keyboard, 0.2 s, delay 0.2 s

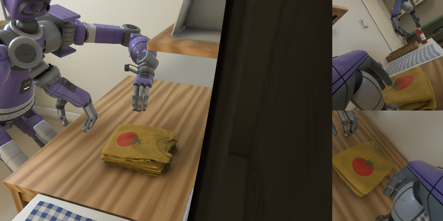R -234 400 634, -12 99 4, 99 12 10, 40, tips 15 20 125, 21 74 126, 4 74 126, -13 75 121. L -90 473 862, -8 84 -53, -3 53 85, 36, tips 15 -21 124, 21 -72 126, 4 -73 125, -13 -73 122. Base. Camera 592, 2 49 87, 100 -3 0

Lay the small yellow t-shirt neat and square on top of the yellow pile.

L> d6 f8 s2 k3 e4
